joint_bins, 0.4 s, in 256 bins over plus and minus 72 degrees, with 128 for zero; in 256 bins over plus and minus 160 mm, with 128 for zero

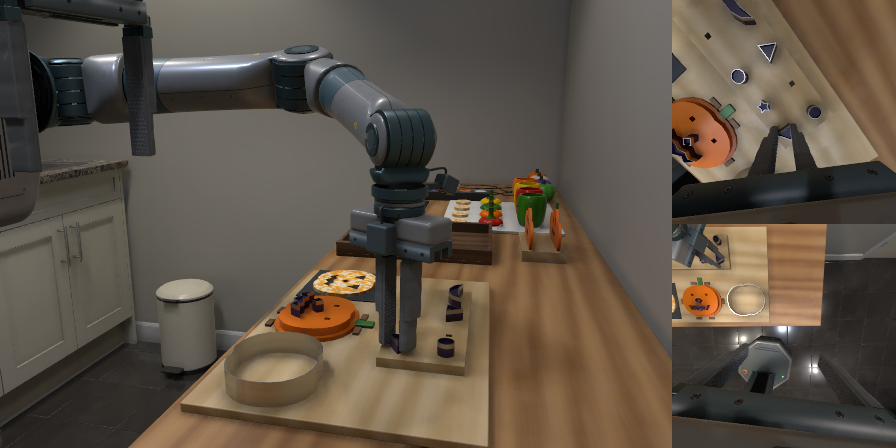R joints 123 33 -101 112 -62 88 -104, 507 -128 303, 0 0 -100, 0 -100 0, 128. L joints 94 21 -108 71 -81 76 118, 726 140 41, 0 0 -100, 93 -36 0, 23. Torso joints 695. Base. Camera 935 -532 352, -39 89 -22, 92 40 -1

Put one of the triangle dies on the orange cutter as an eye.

128 128 128 128 128 128 128 255 130 128 129 129 129 130 128 0 128 128 128 128
